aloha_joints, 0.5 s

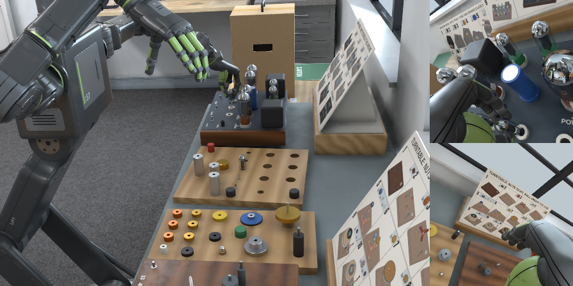R joints 130 65 -85 106 -93 104 -129, 422 -337 453, 0 0 -100, 97 -26 0, 96, tips 15 -12 123, 21 106 124, 4 106 125, -13 107 122, -28 104 102. L joints 90 88 -102 120 46 -71 83, 415 450 123, 1 -1 -100, -77 -63 0, 12, tips 15 -33 124, 23 -60 125, 6 -59 125, -10 -43 56, -22 -42 51. Torso joints 439. Base. Camera 650 -1253 735, -16 89 -42, 99 14 -7
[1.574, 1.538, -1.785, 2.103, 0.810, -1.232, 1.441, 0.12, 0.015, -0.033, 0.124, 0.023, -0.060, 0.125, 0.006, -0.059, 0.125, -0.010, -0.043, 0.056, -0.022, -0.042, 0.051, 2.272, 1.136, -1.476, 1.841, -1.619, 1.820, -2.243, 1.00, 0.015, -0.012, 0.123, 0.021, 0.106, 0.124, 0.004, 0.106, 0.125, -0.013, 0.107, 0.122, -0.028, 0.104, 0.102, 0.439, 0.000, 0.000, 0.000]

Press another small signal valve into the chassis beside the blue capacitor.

[1.557, 1.533, -1.794, 2.107, 0.778, -1.219, 1.470, 0.00, 0.017, -0.062, 0.112, 0.021, -0.045, 0.119, 0.005, -0.044, 0.118, -0.010, -0.043, 0.056, -0.021, -0.041, 0.051, 2.272, 1.137, -1.476, 1.841, -1.619, 1.820, -2.243, 1.00, 0.015, -0.012, 0.123, 0.021, 0.106, 0.124, 0.004, 0.106, 0.125, -0.013, 0.107, 0.122, -0.028, 0.104, 0.102, 0.439, 0.000, 0.000, 0.000]
